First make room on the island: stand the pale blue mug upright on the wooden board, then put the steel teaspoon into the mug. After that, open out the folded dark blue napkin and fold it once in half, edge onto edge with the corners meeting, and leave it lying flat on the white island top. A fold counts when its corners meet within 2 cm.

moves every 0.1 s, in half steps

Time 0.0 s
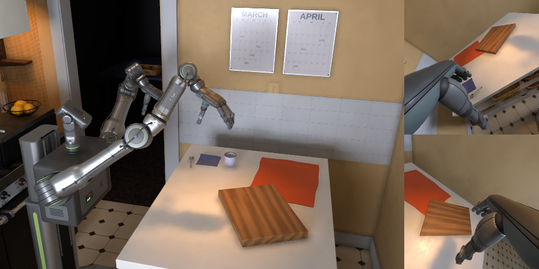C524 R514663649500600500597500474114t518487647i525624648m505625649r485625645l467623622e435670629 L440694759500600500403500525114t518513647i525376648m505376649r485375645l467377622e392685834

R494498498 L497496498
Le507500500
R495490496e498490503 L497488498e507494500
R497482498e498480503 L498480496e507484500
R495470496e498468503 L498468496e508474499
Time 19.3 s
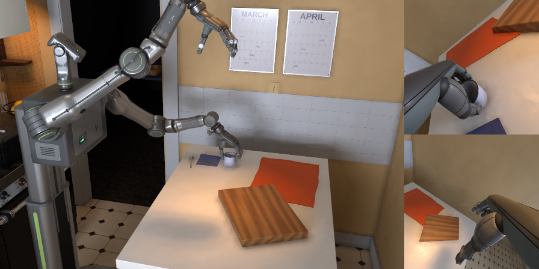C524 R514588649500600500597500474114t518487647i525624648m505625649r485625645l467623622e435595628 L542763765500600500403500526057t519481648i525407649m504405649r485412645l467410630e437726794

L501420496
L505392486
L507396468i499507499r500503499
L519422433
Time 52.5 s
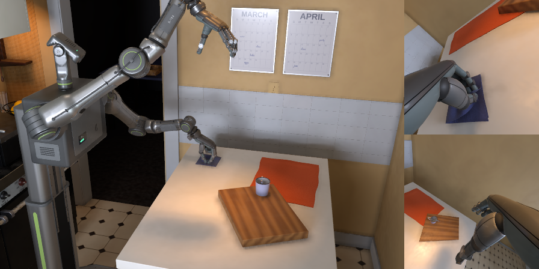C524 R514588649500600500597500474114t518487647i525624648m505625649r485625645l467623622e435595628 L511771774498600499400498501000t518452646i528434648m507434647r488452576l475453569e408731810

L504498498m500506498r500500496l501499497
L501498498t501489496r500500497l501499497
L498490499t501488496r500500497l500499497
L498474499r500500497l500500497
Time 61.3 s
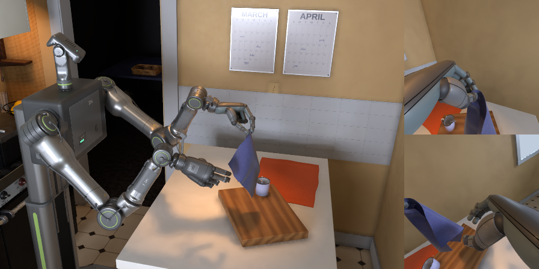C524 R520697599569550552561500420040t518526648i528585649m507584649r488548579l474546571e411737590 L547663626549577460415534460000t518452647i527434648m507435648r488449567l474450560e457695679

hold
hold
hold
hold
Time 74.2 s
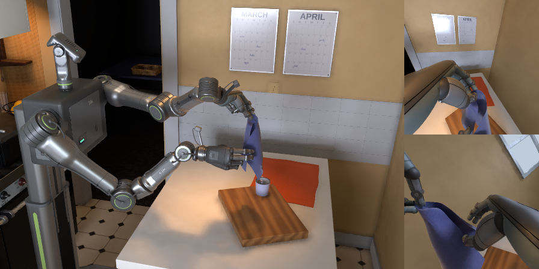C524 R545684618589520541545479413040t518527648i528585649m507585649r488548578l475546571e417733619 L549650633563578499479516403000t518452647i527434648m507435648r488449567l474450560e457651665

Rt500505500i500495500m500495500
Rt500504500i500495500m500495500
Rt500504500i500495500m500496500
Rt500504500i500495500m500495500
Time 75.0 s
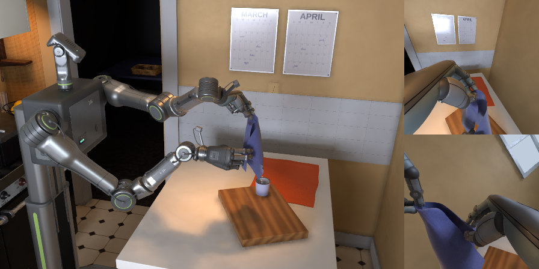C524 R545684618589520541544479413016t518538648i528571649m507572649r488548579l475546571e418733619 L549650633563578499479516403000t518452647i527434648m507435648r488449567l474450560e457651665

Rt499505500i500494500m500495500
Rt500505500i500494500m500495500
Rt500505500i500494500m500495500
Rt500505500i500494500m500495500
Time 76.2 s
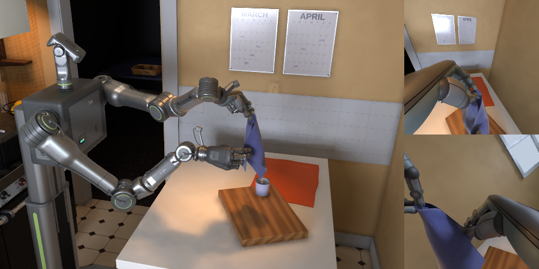C524 R545684618589520541544479413000t517547649i529560650m508561650r488548576l475546569e418733619 L549650633563578499479516403000t518452647i527434648m507435648r488449567l474450560e457651665

Rr500500497l501501497
Rr500500497l501501497
Rr500500497l500500497
Rr500501497l500500497
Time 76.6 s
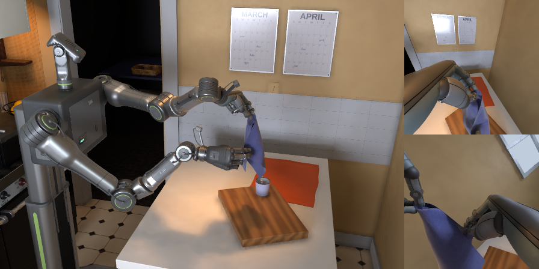C524 R545684618589520541544479413000t517547649i530559649m508561650r489548572l475547565e418733619 L549650633563578499479516403000t518452647i527434648m507435648r488449567l474450560e457651665

Rr500501497l500500497
Rr500501497l500501498
Rr499501498l500501498
Rr499501498l500501499
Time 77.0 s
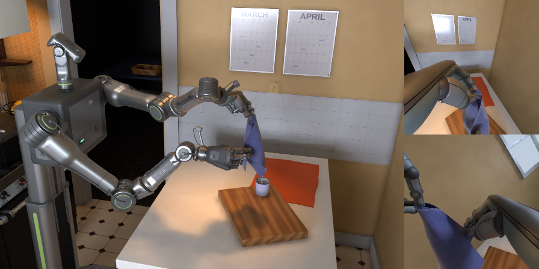C524 R545684618589520541544479413000t517547649i530559649m508561650r489549568l475548562e418733619 L549650633563578499479516403000t518452647i527434648m507435648r488449567l474450560e457651665

Rr499502499l500501499
Rr500502499l500501499
hold
Rr500501499
hold
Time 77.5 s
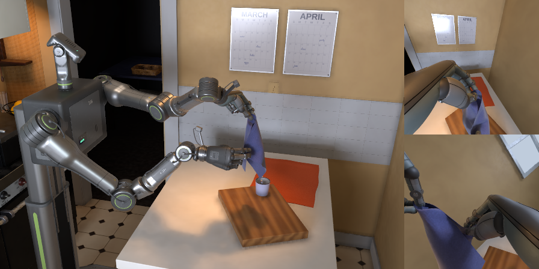C524 R545684618589520541544479413000t517547649i530559649m508561650r488551567l474550560e418733619 L549650633563578499479516403000t518452647i527434648m507435648r488449567l474450560e457651665

R495498504499500502500 L494500505500506500500
R490500503496498502500 L490502510503516500500
R486500505496496502500 L485506516506524499500
R485502503495494504500 L483508519508528499500
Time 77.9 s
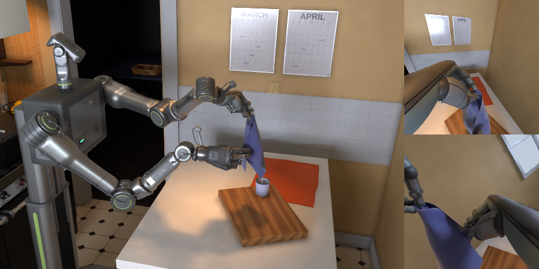C524 R544684618589521541545478414000t517547649i530559649m508561650r488551566l474550560e417733619 L548650634563578495472517405000t518452647i527434648m507435648r488449567l474450560e458658666

R481502505495494504500 L479510521510532497500
R475506503491494505500 L476512522511536499500
R470506502488492506500 L470514525512542497500
R466508502487490507500 L465518529514548498500
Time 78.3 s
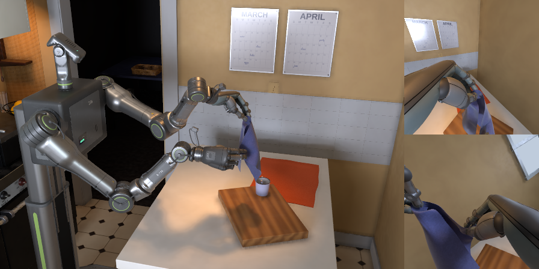C524 R540685618586526544550475417000t517547649i530559649m508561650r488551566l474550560e416735618 L544653637561578486451523416000t518452647i527434648m507435648r488449567l474450560e458675669

R463508502487488507500 L461522531515554497500
R458510503485486509500 L457526533515556497500
R454512500483484509500 L456528534515556497500
R452512501481484511500 L452528533517554498500
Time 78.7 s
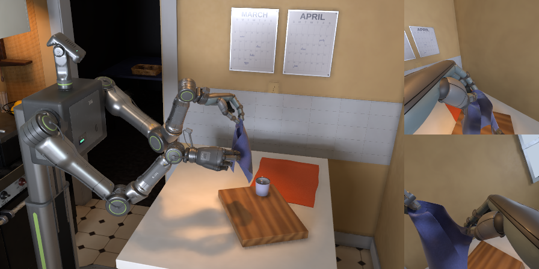C524 R533688618581535547557470424000t517547649i530559649m508561650r488551566l474550560e413737616 L537657641556579474428531438000t518452647i527434648m507435648r488449567l474450560e455692674

R451512498481484511500 L450530532517554498500
R448514498481484511500 L448534531517554498500
R447514497480484513500 L448536531514554498500
R445514496480482513500 L448538528514552498500
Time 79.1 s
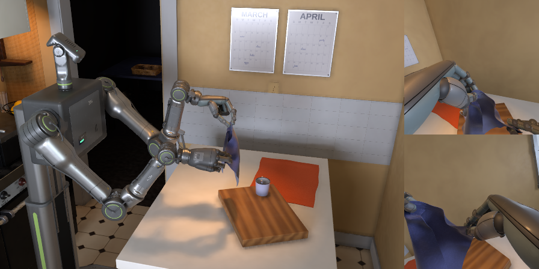C524 R525691618574545550566466432000t517547649i530559649m508561650r488551566l474550560e410740612 L528663645547581465413536466000t518452647i527434648m507435648r488449567l474450560e453705681

R445512496479482511500 L446540527513552500500
R444514494479482511500 L443542524516552499500
R445514493479482511500 L442544523514552501500
R445516493479482514500 L442546523514550501500
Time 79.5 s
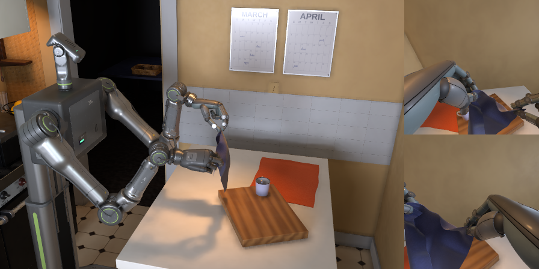C524 R517694617567554550573464442000t517547649i530559649m508561650r488551566l474550560e407742606 L520669649539583460408539492000t518452647i527434648m507435648r488449567l474450560e453714691

R443516492479482514500 L441548520513550500500
R442516493479482514500 L443548519513550500500
R442516493479482514500 L442550516513550500500
R443514492480482513500 L442550513514548501500
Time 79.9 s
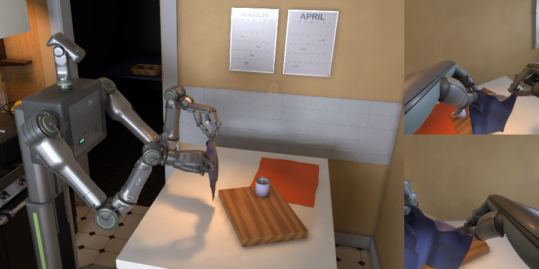C524 R507697615557565549581463454000t517547649i530559649m508561650r488551566l474550560e406743599 L510678651528586458411539521000t518452647i527434648m507435648r488449567l474450560e453721701

R443514492480482513500 L441552510513548500500
R445514490480482513500 L443550509512546501500
R445514490480482513500 L444552507512546501500
R446514491480482513500 L446550504512544501500
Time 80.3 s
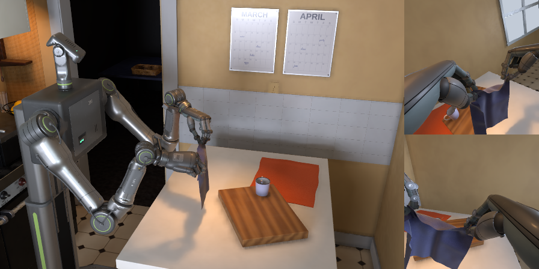C524 R496701613547576546588465468000t517547649i530559649m508561650r488551566l474550560e404743592 L499688653516590459422537550000t518452647i527434648m507435648r488449567l474450560e452727711

R447514490480482513500 L446550501512544501500
R447514490481484511500 L447550500512544501500
R449512488481484511500 L448548498512544501500
R450512489483486509500 L450546497512542501500
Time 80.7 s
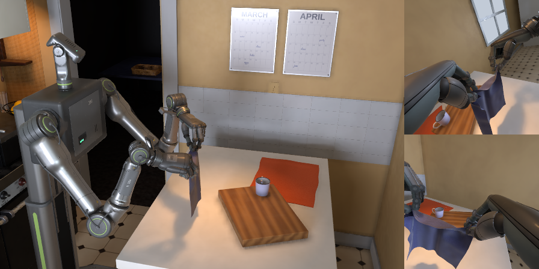C524 R487704611538583541592467480000t517547649i530559649m508561650r488551566l474550560e402742585 L490696653507592462437533570000t518452647i527434648m507435648r488449567l474450560e449732716

R455512490484486511500 L452544493512540501500
R457512490484486511500 L455542493512540501500
R459512488484488511500 L456540491512540501500
R461510488485488509500 L460536489511540499500
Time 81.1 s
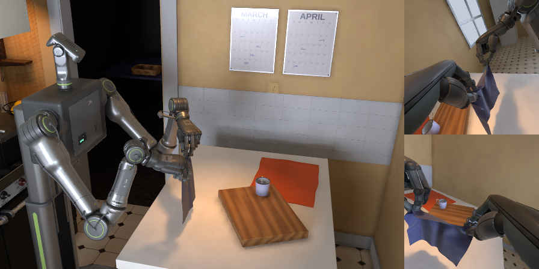C524 R480706609531588535595471490000t517548649i530559649m508561650r488551566l474550560e401741579 L482704652499595468455528585000t518452647i527434648m507435648r488449567l474450560e446735716

R464508488488490509500 L463532489510536500500
R473504492 L473522492507526500500
hold
hold
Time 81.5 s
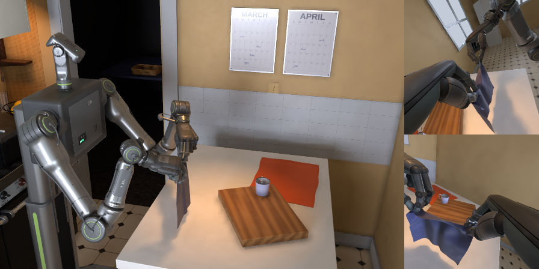C524 R476708607527591533596474495000t517548649i530559649m508561650r488551566l474550560e400740575 L478707650494596472468524591000t518452647i527434648m507435648r488449567l474450560e444736714

hold
hold
R499498502
hold
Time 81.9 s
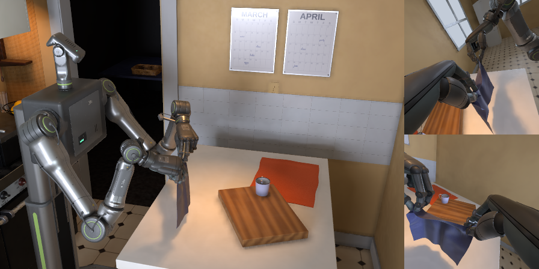C524 R476708607526591533596474495000t517548649i530559649m508561650r488551566l474550560e400740575 L478707650494596472468524591000t518452647i527434648m507435648r488449567l474450560e445735714

hold
hold
hold
hold
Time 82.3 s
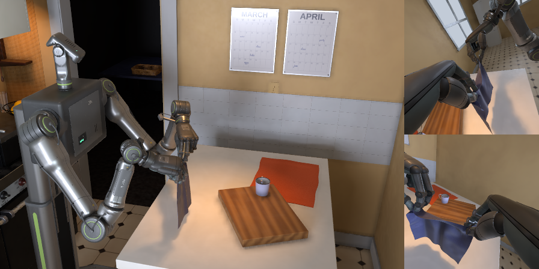C524 R476708607526591533596474495000t517548649i530559649m508561650r488551566l474550560e400740575 L478707650494596472468524591000t518452647i527434648m507435648r488449567l474450560e445735714

hold
hold
hold
hold
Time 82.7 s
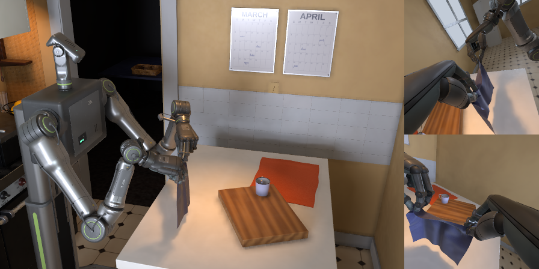C524 R476708607526591533596474495000t517548649i530559649m508561650r488551566l474550560e400740575 L478707650494596472468524591000t518452647i527434648m507435648r488449567l474450560e445735714

hold
hold
hold
hold
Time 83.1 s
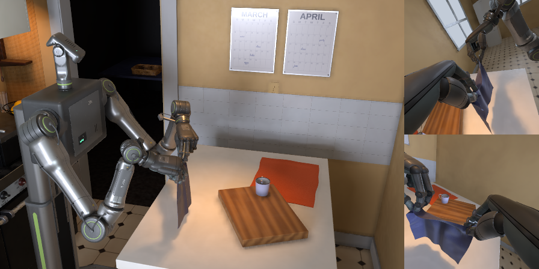C524 R476708607526591533596474495000t517548649i530559649m508561650r488551566l474550560e400740575 L478707650494596472468524591000t518452647i527434648m507435648r488449567l474450560e445735714

R502520501 L502524504502500497500
R507544500 L506552505
R516564499 L514572505505498496500
R523570500498500499500 L522576504506498495500
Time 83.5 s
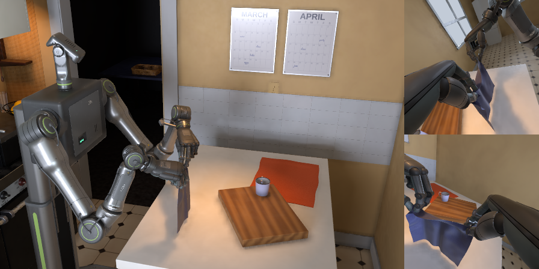C524 R478715607526591533596474495000t517548649i530559649m508561650r488551566l474550560e396744578 L480716651496596474468523592000t518452647i527434648m507434649r488449567l474450560e440739714

R533568500 L532572502508498493500
R541568499 L541568499508498493500
R550562498 L550562498508498493500
R554560496 L554558499506498495500
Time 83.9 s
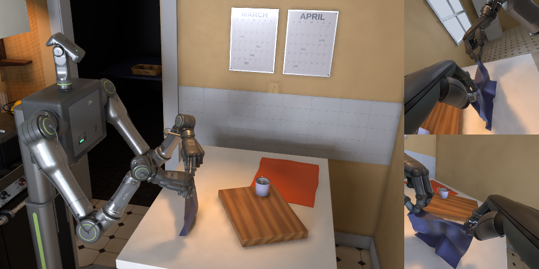C524 R485726607526591533596474495000t517548649i530559649m508561650r488551566l474550560e392749585 L487727650499598478468520592000t518452647i527434648m507434649r488449567l474450560e435743714

R558558497 L557556498506498495500
R558556497 L557554498506498495500
R558554497498500499500 L558554500506498495500
R559554495497500500500 L560554498506496495500
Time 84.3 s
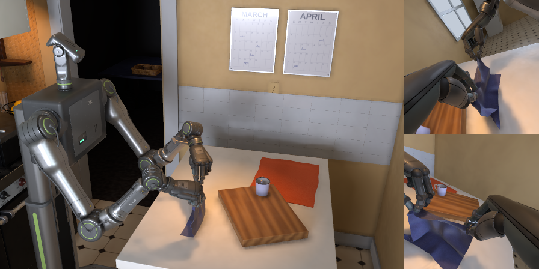C524 R495736606526591533596474495000t517548649i530559649m508561650r488551566l474550560e392750589 L497736650501598482467517593000t518452647i527433648m507434649r488449567l474450560e436743715

R561554496 L560554498506496495500
R561554496496502502500 L560554498508496496500
R560554498496502502500 L560554498508496496500
R558554497495502504500 L560552498510496497500
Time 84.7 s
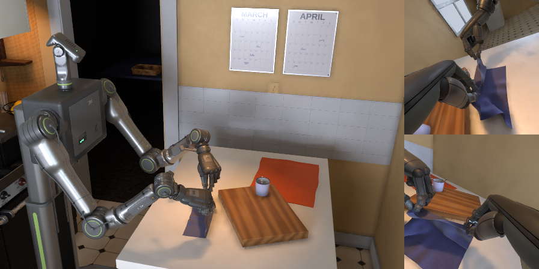C524 R505746606524592531597476495000t517548649i530559649m508561650r488551566l474550560e395748592 L507746649502599486466514593000t518452647i527433648m507434649r488449567l474450560e438741716

R556552496 L557548498507494498500
R555548497495502504500 L554544499507494498500
R551544496493502502500i496491497 L551542499
R550538498493502502500 L550538498504496498500
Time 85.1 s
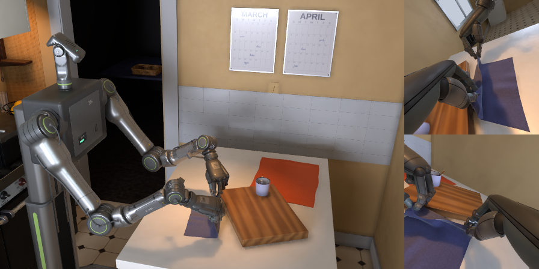C524 R515754605522593529597478495000t516548649i529560650m508561650r488551566l474550560e400746594 L516754649503599490464510593000t518452647i527433648m507434649r488449567l474450560e441739716

R548536497492502501500 L550534501
R544532499492502501500 L546530500503496500500
R531520499 L532522502
hold
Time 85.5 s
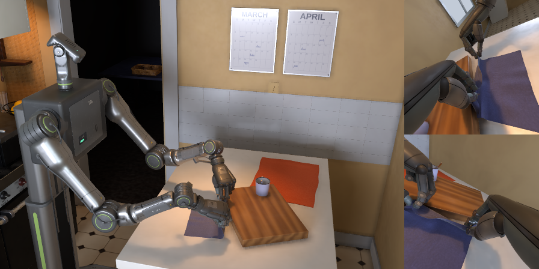C524 R522760605521594525598479495000t516548649i529560650m508561650r488551566l474550560e404743596 L523759649502600491462509592000t518452647i527433648m507434649r488449567l474450560e445736716

R504500498
hold
hold
hold
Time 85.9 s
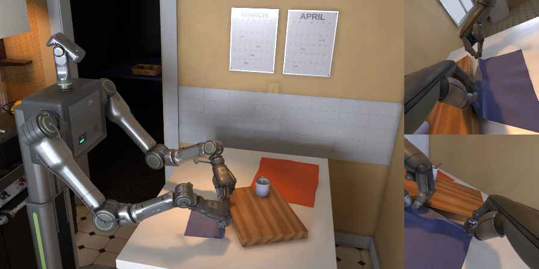C524 R522760605522594525598479495000t516548649i529560650m508561650r488551566l474550560e404743596 L523759649503600491462509592000t518452647i527433648m507434649r488449567l474450560e445736716

R478486496499506492500 L491486498508502503500
R455474496496512482500 L478476496514506505500
R434470497495516474500 L465470493521510506500
R423474501493514470500 L454474497522512507500
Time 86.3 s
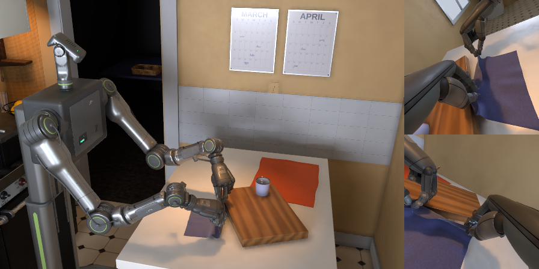C524 R516757605532592522595469490000t516548649i529560650m508561650r488551566l474550560e397748599 L520757648500600498465502594000t518452647i527433648m507434649r488449567l474450560e446734713

R422484506492510468500 L446480501524514506500
R423494509490506467500 L444488504525516507500
R425504508493504467500 L441500505528520506500
R428512508498504466500 L442508506529522508500
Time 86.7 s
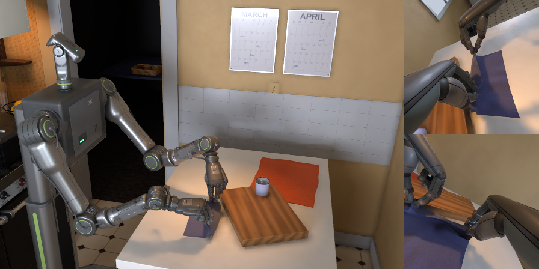C524 R504756606550585516587452488000t517548649i529560650m508561650r488551566l474550560e381757609 L511755649497599512474488596000t518451647i528433648m507434649r488449567l474450560e444734707

R431522505503504467500 L445516503534524508500
R435530506507504468500 L448524502537526508500
R439538504507504468500 L452530503535528507500
R445542506508504471500 L456534504531530506500i499507498
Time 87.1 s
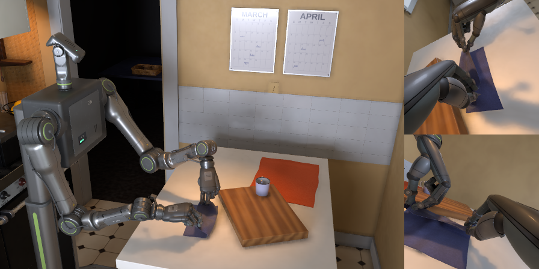C524 R495761607565574518576437484000t517548649i529560650m508561650r488551566l474550560e363762616 L502760649496595531489469594000t519451647i528432648m507433649r488449567l474450560e441733699

R451546505504504472500 L461540505524530506500
R459546504501504476500 L468540506518528506500
R472536501 L478530506512520504500
L488516506506512502500m500508496
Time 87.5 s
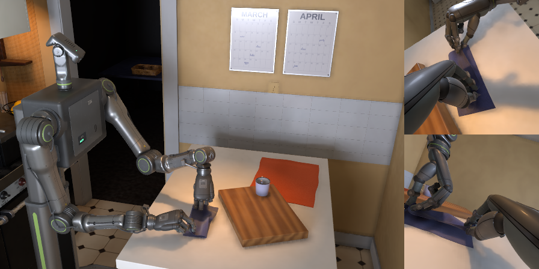C524 R489768608573566517568429481000t517548649i529560650m508561650r488551566l474550560e351764622 L497766650498592540504460592000t519450647i528432649m507433649r488449567l474450560e438733695

hold
R497498498
Lt500489496
hold
R493498500501500498500 L498498506500500503500
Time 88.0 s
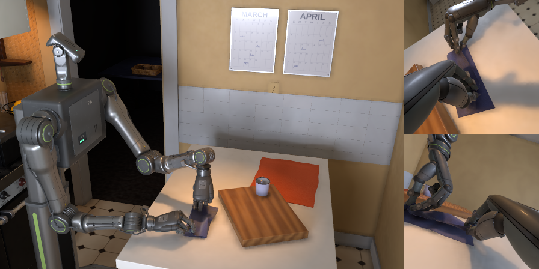C524 R489768608574565517568429481000t517548649i529560650m508561650r488551566l474550560e351764622 L497766650499592540505460592000t519450647i528432649m508433649r488449567l474450560e437733694

R487500500504500498500 L497498508498502506500
R482502504 L494498511498504509500
R478502506507500498500 L493498509497504510500
R481500505 L493498509497504510500
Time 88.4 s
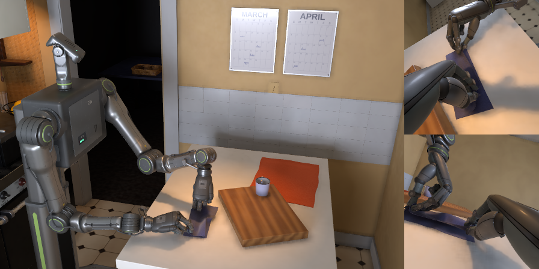C524 R486769609574564519567429479000t517548649i529560650m508561650r488551566l474550560e348764623 L496766650495592539509462592000t519450647i528432649m508433649r488449567l474450560e438733695

R488498503504500498500
hold
hold
hold
hold
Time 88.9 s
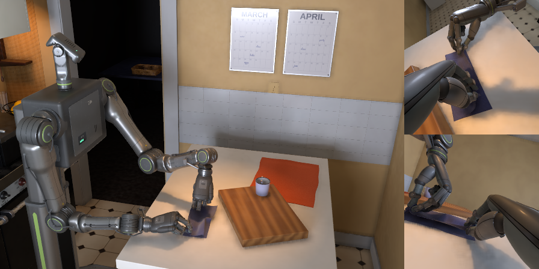C524 R485769609575564520567429478000t517548649i529560650m508561650r488551566l474550560e347764623 L495766650493592538510463592000t519450647i528432649m508433649r488449567l474450560e439732696

R510476497497498508500 L508482503496494495500
R522456497493496515500 L518468503492488491500
R538438494490496523500 L526454502487482487500
R542432492489496527500 L532452502483478487500
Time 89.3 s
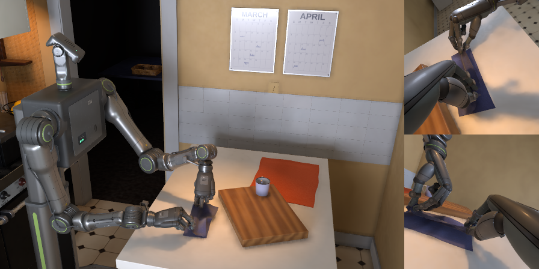C524 R489764609568570520573434482000t517548649i529560650m508561650r488551566l474550560e352764621 L498762650495594533503467594000t519450647i528432649m508433649r488449567l474450560e440732698

R549432489491496531500 L537450501480476487500
R553432488493498532500 L541452499479476489500
R558438487497500533500 L546454500476476492500
R561444486500502533500 L551458499475478493500
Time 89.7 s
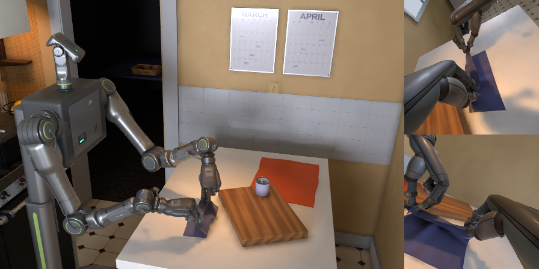C524 R498754607554582518584448485000t517548649i529560650m508561650r488551566l474550560e369761614 L505755649497598520488480597000t519450647i528432649m508433649r488449567l474450560e443732702

R563456488503502532500 L554466499475478496500
R565468487503502532500 L554476499478480496500
R567482489504502531500 L552488498480484497500
R568494487504500528500 L551496496482486497500
